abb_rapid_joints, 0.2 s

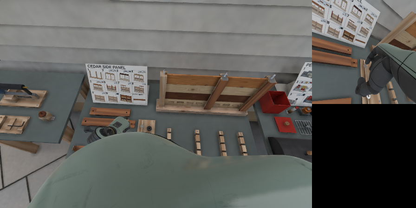R joints -22 -10 114 -34 -90 71, 458 38 845, 3 4 -100, 61 -79 -1, 32, tips 21 21 132, 21 91 133, 8 52 90, -13 48 80. Torso joints 725. Base. Head -24 60. Camera 91 -27 1688, 46 -20 -87, -40 -92 0
MoveAbsJ [-22.3,-10.4,114.0,-34.1,-90.2,71.4], vmax, fine, tool0;
g_MoveTo 32.0;
Set_thumb [21.0,20.8,131.7];
Set_index [21.5,91.4,133.4];
Set_middle [7.9,52.4,89.8];
Set_ring [-13.3,48.4,79.5];
Set_torso [724.6];
Set_base [0.0,0.0,0.0];
Set_head [-23.7,59.9];

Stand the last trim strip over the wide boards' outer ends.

MoveAbsJ [-30.1,-9.6,109.2,-34.6,-87.6,74.0], vmax, fine, tool0;
g_MoveTo 32.2;
Set_thumb [21.7,20.2,132.0];
Set_index [21.5,91.4,133.3];
Set_middle [7.9,52.5,89.9];
Set_ring [-13.3,48.5,79.4];
Set_base [-0.1,0.0,0.0];
